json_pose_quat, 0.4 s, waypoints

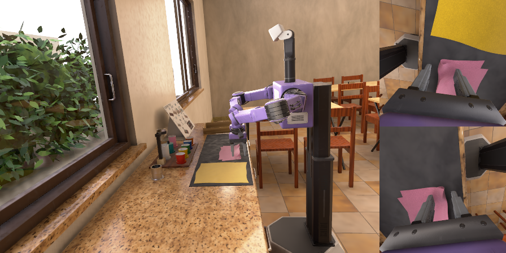R 375 39 28, 0 0 -100, -100 0 0, 43. L 375 231 28, 0 0 -100, 100 1 0, 56. Base. Camera 360 1665 543, 19 -96 -23, -98 -17 -10
{"right": {"position": [0.375, 0.039, 0.028], "rotation": [0.001, 0.708, -0.706, -0.001], "gripper": 0.043}, "left": {"position": [0.375, 0.231, 0.028], "rotation": [0.002, 0.704, 0.711, -0.001], "gripper": 0.056}, "base": [0.000, 0.000, 0.000]}

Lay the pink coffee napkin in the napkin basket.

{"right": {"position": [0.374, 0.039, 0.048]}, "left": {"position": [0.374, 0.231, 0.048], "rotation": [0.001, 0.704, 0.711, -0.002]}}
